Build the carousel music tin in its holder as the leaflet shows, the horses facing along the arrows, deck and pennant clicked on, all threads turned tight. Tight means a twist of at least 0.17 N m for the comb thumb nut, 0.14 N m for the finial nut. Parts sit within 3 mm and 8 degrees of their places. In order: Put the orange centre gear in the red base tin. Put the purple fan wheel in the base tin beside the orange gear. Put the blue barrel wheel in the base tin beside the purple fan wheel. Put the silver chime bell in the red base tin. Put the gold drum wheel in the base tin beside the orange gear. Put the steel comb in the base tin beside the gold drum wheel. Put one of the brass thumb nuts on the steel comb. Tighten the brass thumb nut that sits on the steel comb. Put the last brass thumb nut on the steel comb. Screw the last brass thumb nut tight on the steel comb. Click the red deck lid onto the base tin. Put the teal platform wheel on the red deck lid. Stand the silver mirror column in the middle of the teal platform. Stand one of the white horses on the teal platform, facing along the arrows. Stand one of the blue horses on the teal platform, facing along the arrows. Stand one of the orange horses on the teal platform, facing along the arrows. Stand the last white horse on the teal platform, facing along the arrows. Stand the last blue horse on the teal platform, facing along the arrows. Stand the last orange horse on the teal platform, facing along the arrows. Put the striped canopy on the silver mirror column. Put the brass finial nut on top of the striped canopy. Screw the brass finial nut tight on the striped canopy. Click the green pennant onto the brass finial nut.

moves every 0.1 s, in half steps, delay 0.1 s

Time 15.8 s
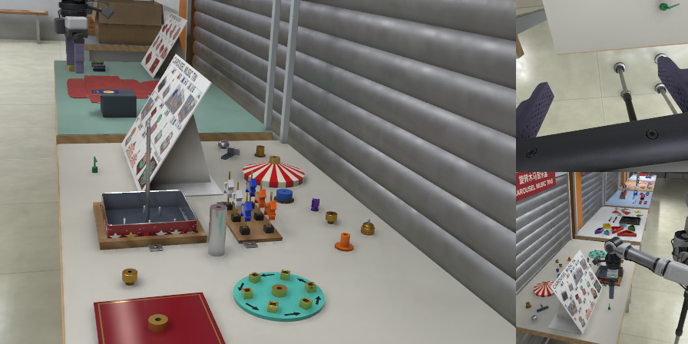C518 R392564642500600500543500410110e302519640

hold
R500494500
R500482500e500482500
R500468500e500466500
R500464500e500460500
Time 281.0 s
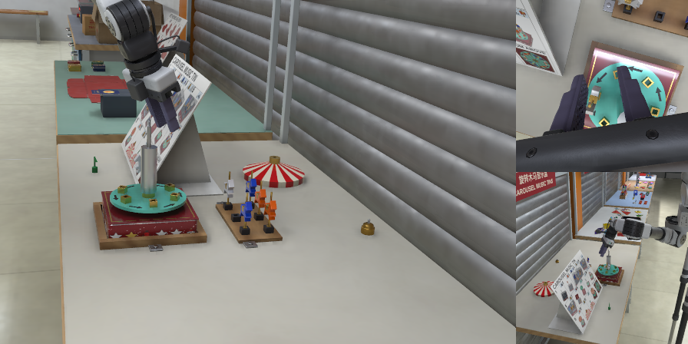C518 R467574550529591530574499433032e388498600

R594522456499446502500
R591530453500446500500
R585540450501446498500
R581546449501444498500
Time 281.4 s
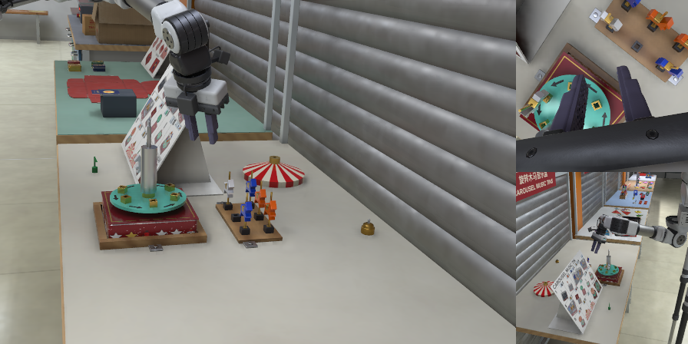C518 R485578541514592538594500465032e413504586

R576554447502442499500
R571560448502442499500
R563564449502444499500
R553564455502450499500
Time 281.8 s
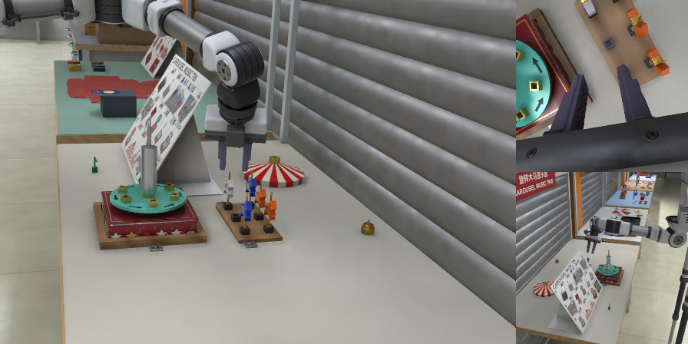C518 R499590530497591541600501505032e432514567

R539552466502462499500
R525536478501476498500
R513518491501488498500
R505506497
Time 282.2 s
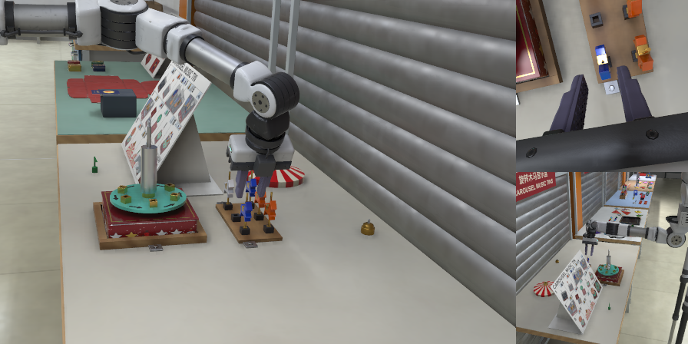C518 R506599524487590541596500529032e440524551

hold
hold
hold
R499508504
R498518508
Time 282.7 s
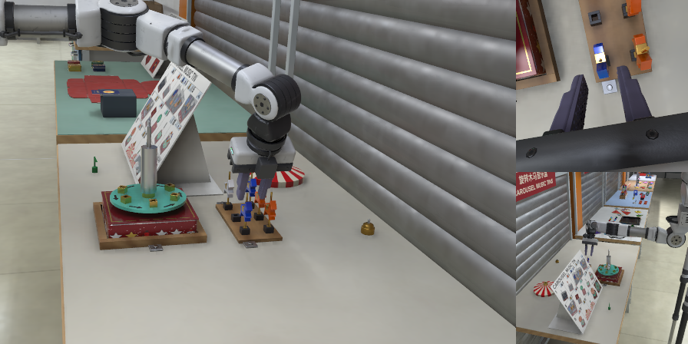C518 R506599524487590541595500530032e441525550

R496532515
R494542519
R494542519
R495536517
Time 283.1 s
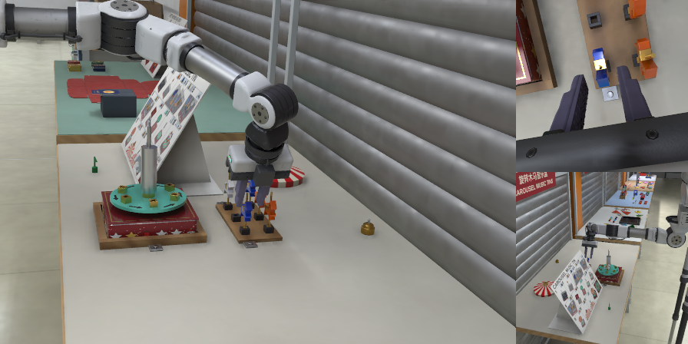C518 R505605526487590541595500530032e440528552

R497524512
R498514506
R499506502
hold
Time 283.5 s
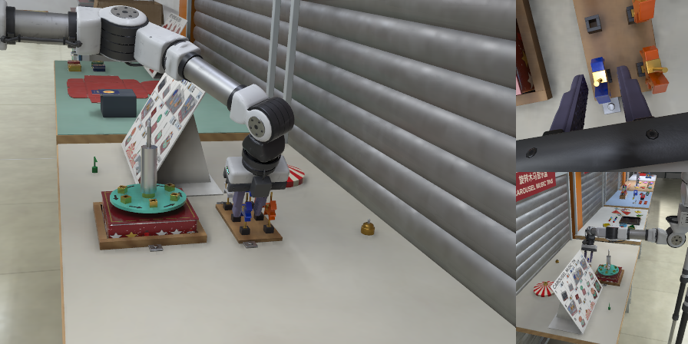C518 R505610529487590541595500530032e440530553

hold
R500500500500500500468
hold
hold
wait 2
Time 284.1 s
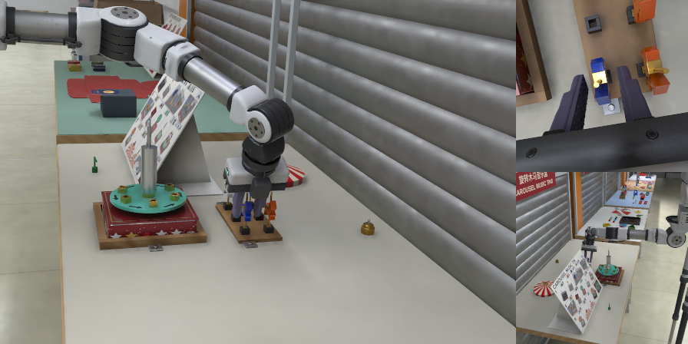C518 R505611529487590541595500530025e440530553

hold
hold
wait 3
R500494500
R500486500
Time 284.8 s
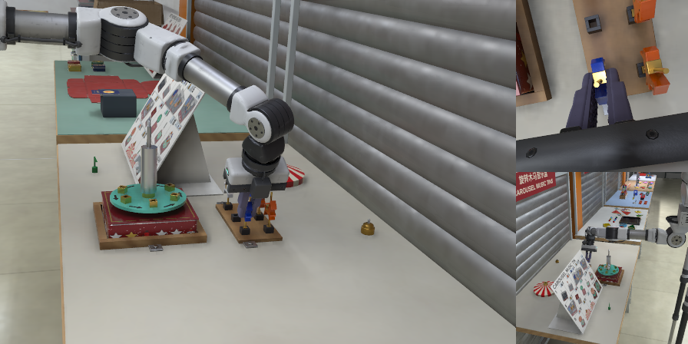C518 R505611529487590541595500530011e440530553

R496472499
R490462497
R471452494496504501500
R451448488494506500500
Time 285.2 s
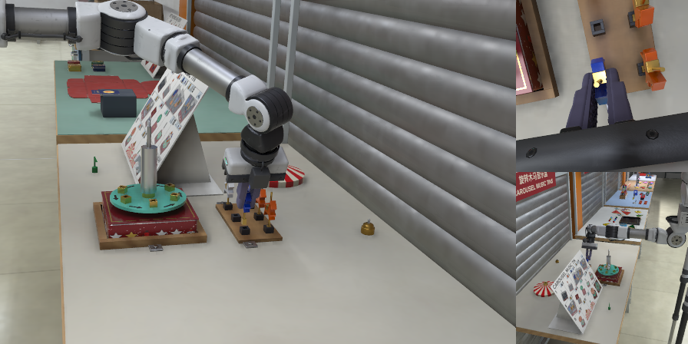C518 R503605528488590541596500530011e439527555

R428444483494508498500
R411446476494510498500e466462561
R401452476494510500500
R399456475494512500500
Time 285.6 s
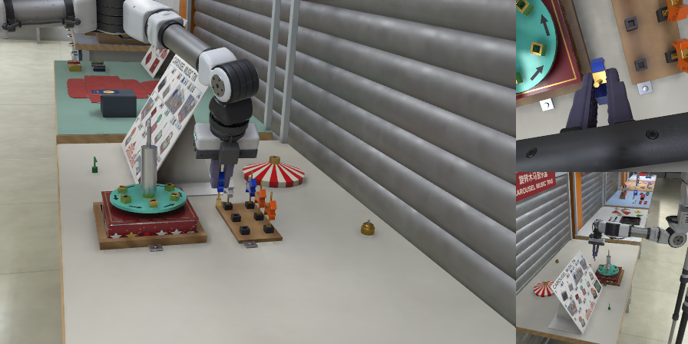C518 R489594525492592537597499523011e433519566

R398460479494512500500
R395464482496514501500
R393468494498518501500
R394472505499522502500
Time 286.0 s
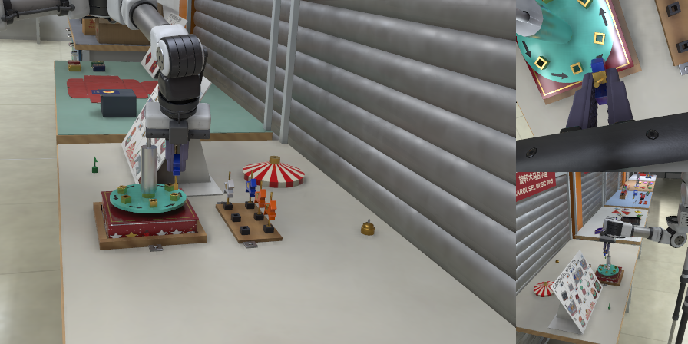C518 R469586521496594535599499514011e426512576

R399480525501526502500
R408490544504530501500
R425504564508532500500
R443516573510530501500e435492552
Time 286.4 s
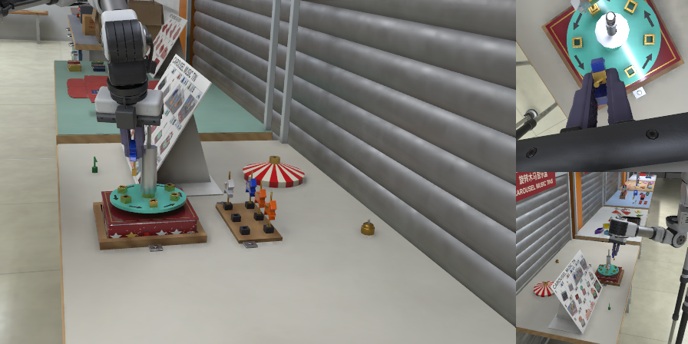C518 R450582527504593536600498494011e415506586

R467530565510524501500
R482538547508516500500
R495534524
R500524508
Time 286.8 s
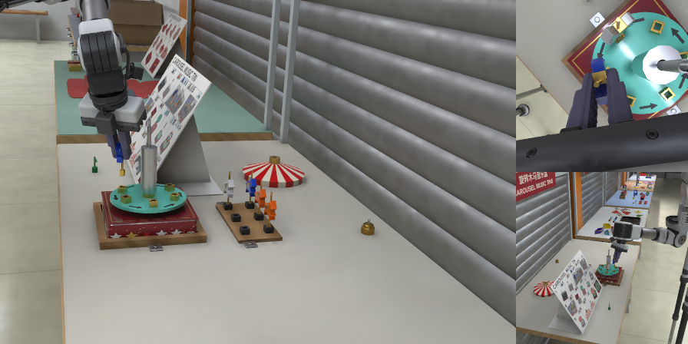C518 R444588539509591541598499480011e405506594

hold
R500504500
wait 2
R500502500
R500506500
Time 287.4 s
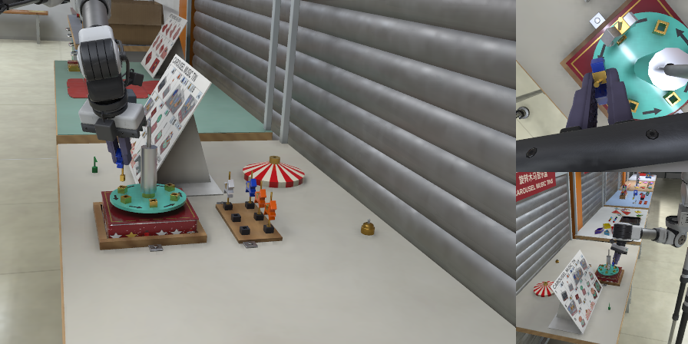C518 R444590539510590542598499480011e405507594

R500512500
R500518500
R500520500
R500520500
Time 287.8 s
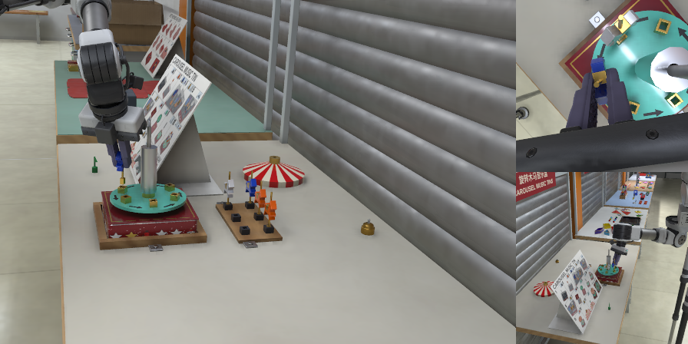C518 R444593539509590542598499480011e406508594

R500516500
R501512498
hold
R500502500
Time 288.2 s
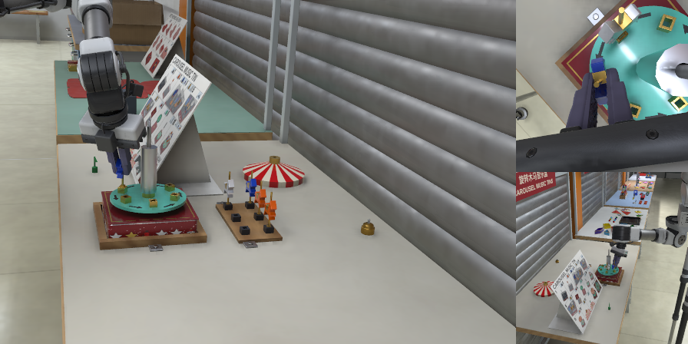C518 R444596539510590542598499480011e407510594

hold
hold
hold
R500500500500500500510
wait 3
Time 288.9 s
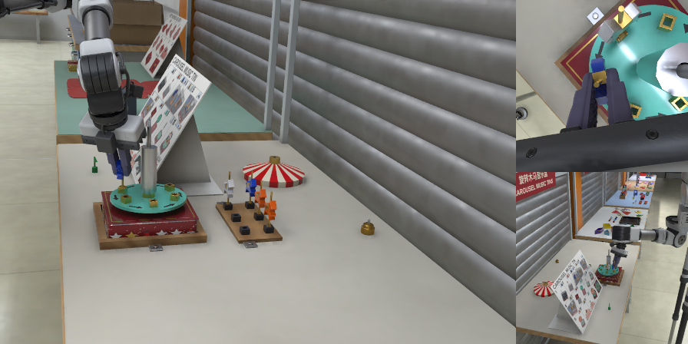C518 R444596539510590542598499480013e407511594

hold
hold
hold
hold
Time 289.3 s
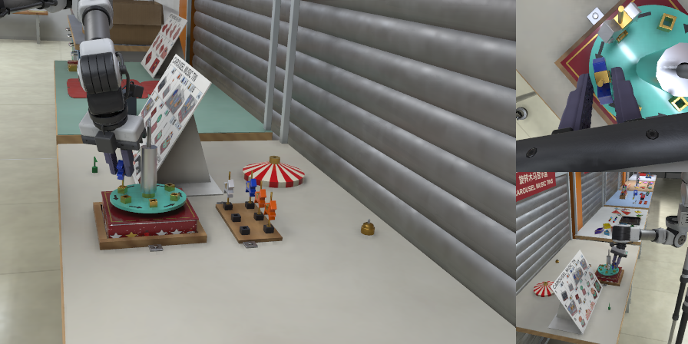C518 R444596539510590542598499480021e407511594

hold
hold
hold
hold
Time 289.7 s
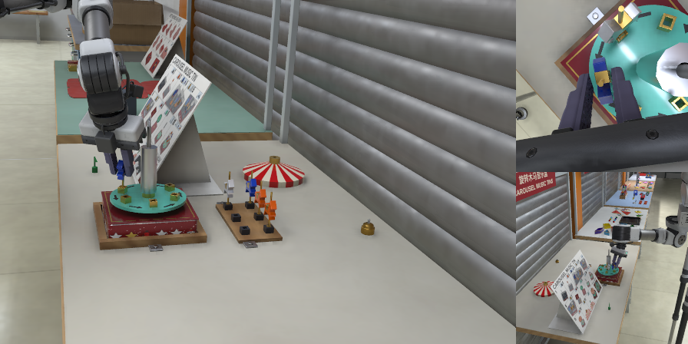C518 R444596539510590542598499480021e407511594

R499492496
R498480491
R496464484
R498452479
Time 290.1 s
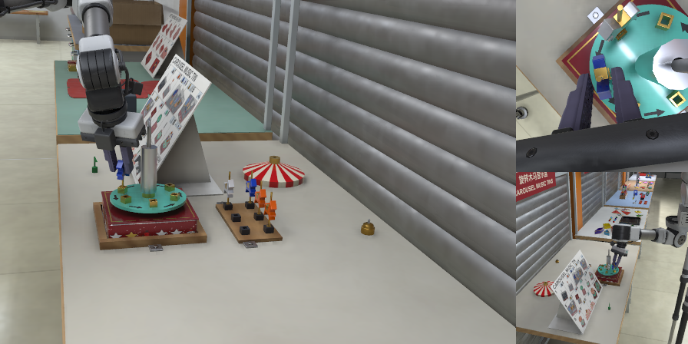C518 R443594538509590542598499480021e407510594

R505444468500498500500
R516442459500494500511
R541448452500488500500
R565462454500482500500
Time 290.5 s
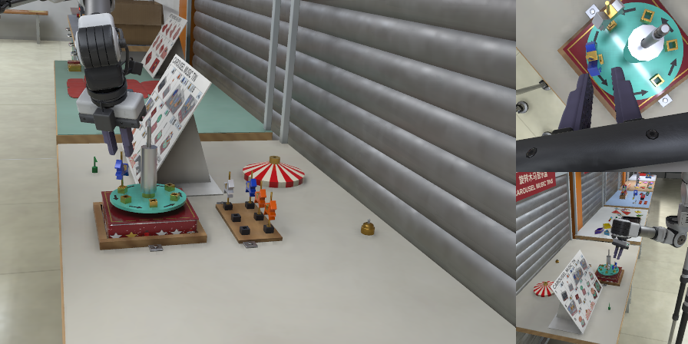C518 R445583531509591541598499482021e410504590

R590482463500478500500e557510448
R603500476502474501500e557520448
R610514488502476501500e555528447
R611520497502478499500e551528446
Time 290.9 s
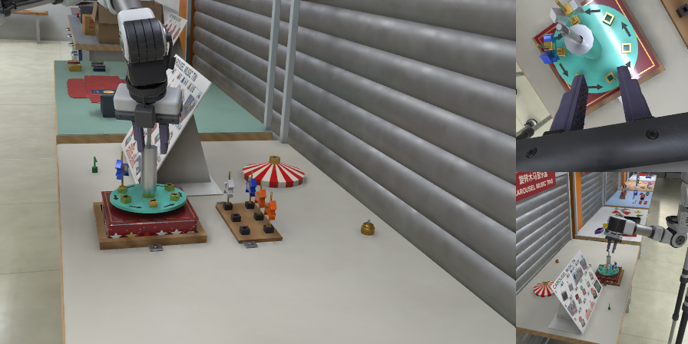C518 R463580524501590543600500498032e420505580

R612526503502480499500e546532449
R611528505502480499500
R612530509502482499500
R612532509501484498500
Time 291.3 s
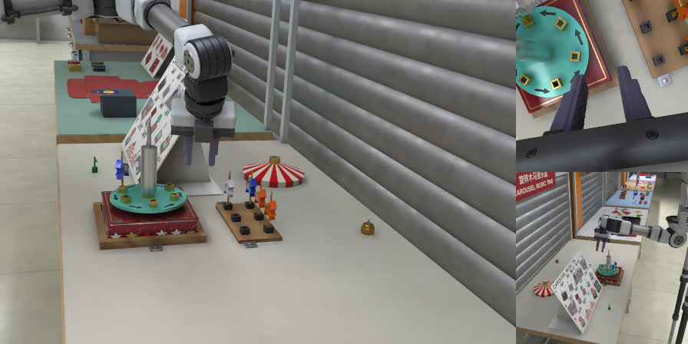C518 R485585524494590544599501513032e430511569

R609534513499486498500
R607538512499486498500
R601544512499488498500
R591546508499488498500
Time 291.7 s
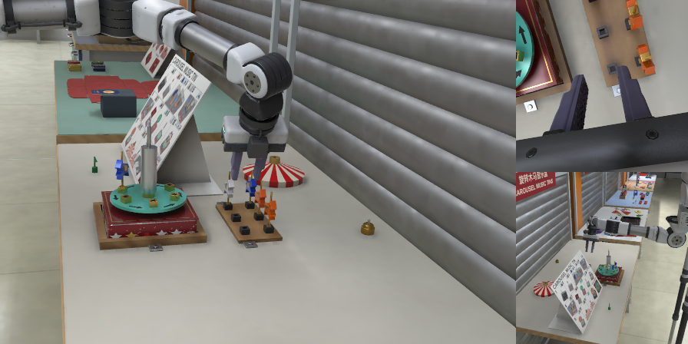C518 R506592526489590542597501524032e438519555

R569540507499490498500
R544532506499494498500
R521518506501498498500
hold
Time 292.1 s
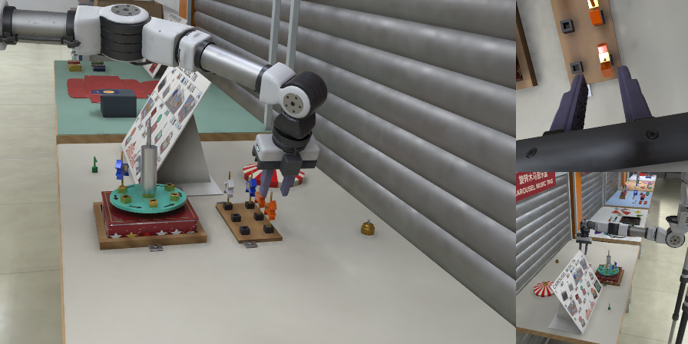C518 R517599527486590540595501530032e443528540

R502500501501500498500
hold
hold
R499508504
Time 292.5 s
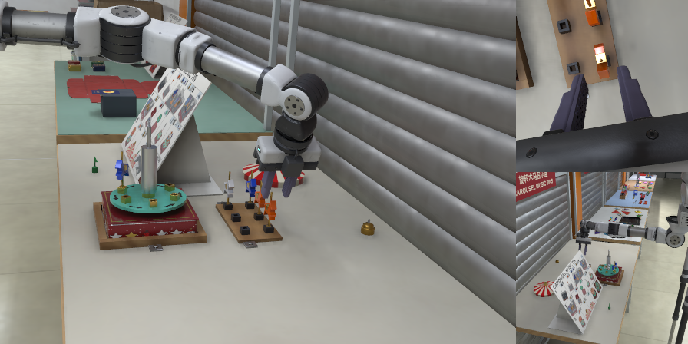C518 R518600528487590541595501530032e444529539

R498518508
R496534513
R495542517
R494544519
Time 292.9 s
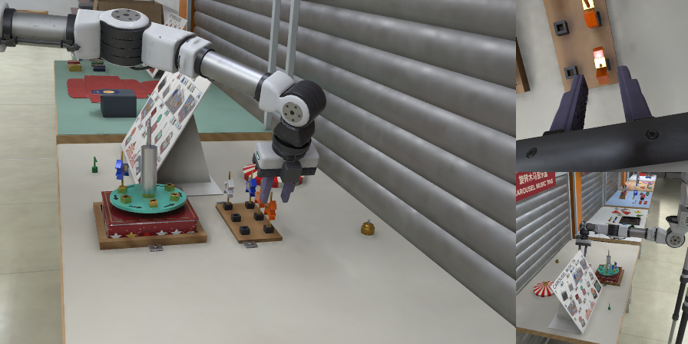C518 R517604529487590541595500530032e443530540

R495538517
R497524512
R498514506
hold
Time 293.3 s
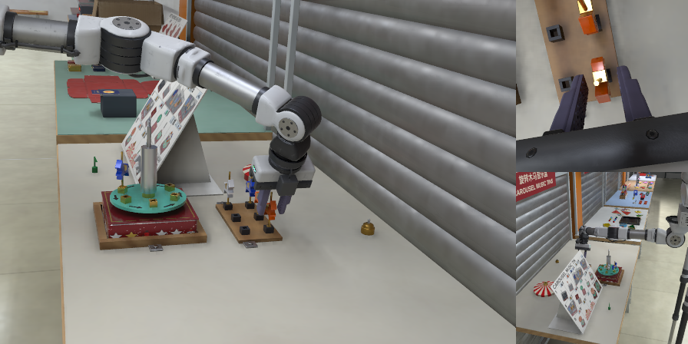C518 R516610532487590541595500530032e443534542

R500502500
hold
R500500500500500500468
hold
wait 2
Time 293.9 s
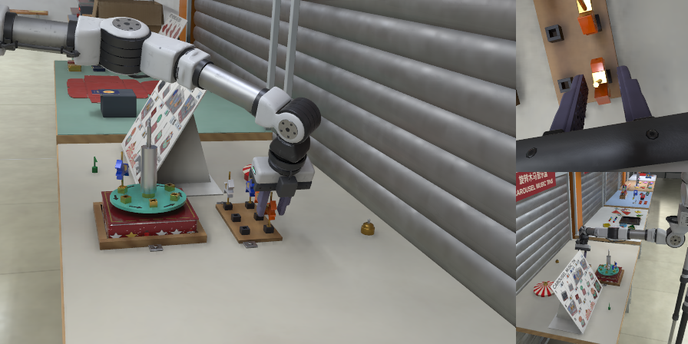C518 R516611533487590541595500530030e443534542

hold
hold
hold
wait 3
R500494500
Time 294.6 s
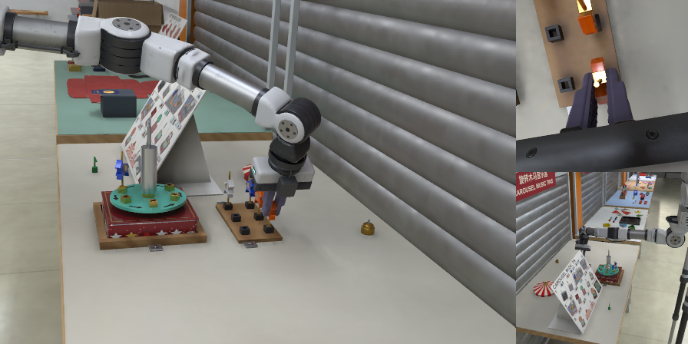C518 R516611533487590541595500530011e443534542

R500486500
R498474499
R492462500500498500500
R476450495500492500500
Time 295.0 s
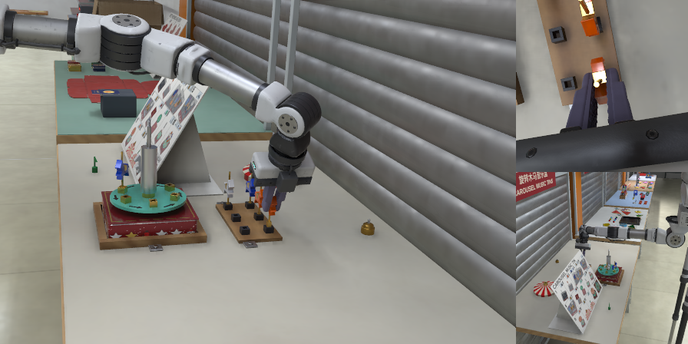C518 R516608532487590541595500530011e443533543

R457442492500488500500
R433442487499482502500
R417444486499478502500
R403452482499476502500
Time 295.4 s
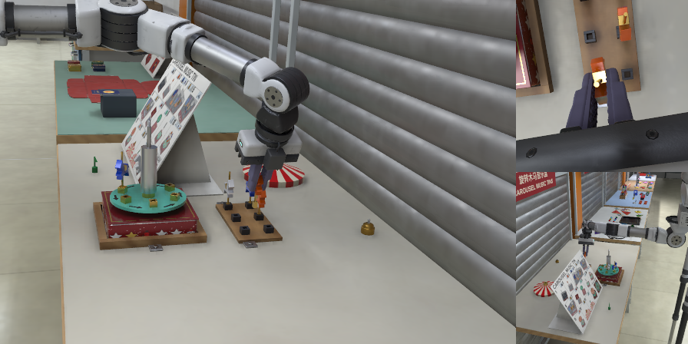C518 R507596530484590539592500539011e440525552

R397458481502476501500e469448558
R393466480501474502500e469450549
R392470479499474502500e468456547
R391474481499476502500e465470550
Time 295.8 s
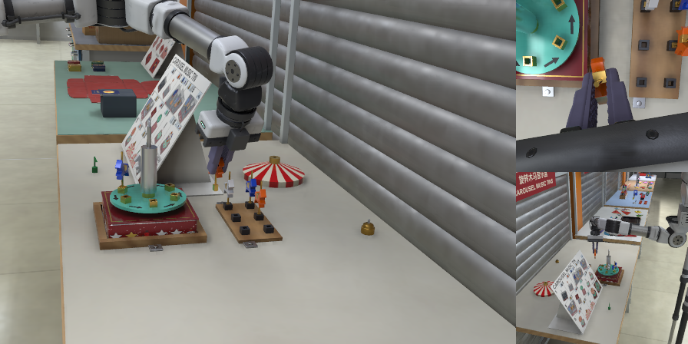C518 R487588527478590537585499553011e434515563

R390474483499476502500
R391478487499476502500
R392484492499476502500
R398500502499478502500
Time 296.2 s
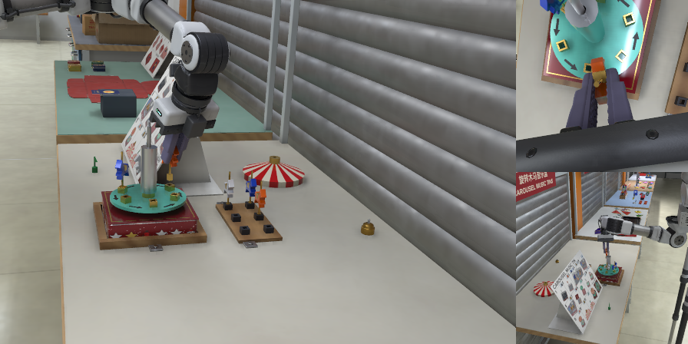C518 R465583524473591533575499566011e427510573

R408514509498482499500
R430530511498486499500
R455536510
R478534504499496502500
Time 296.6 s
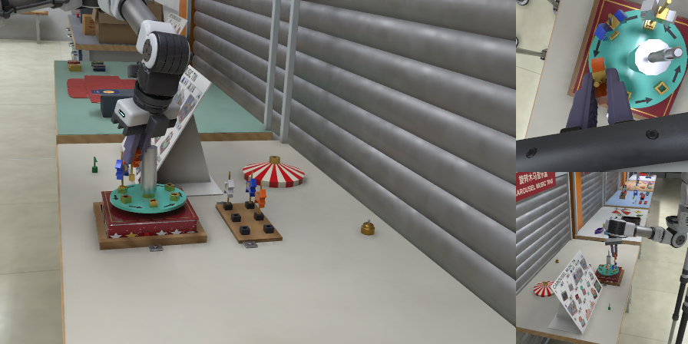C518 R449586525470591529568499574011e419508582

R494524500
R500512500
hold
R500500500
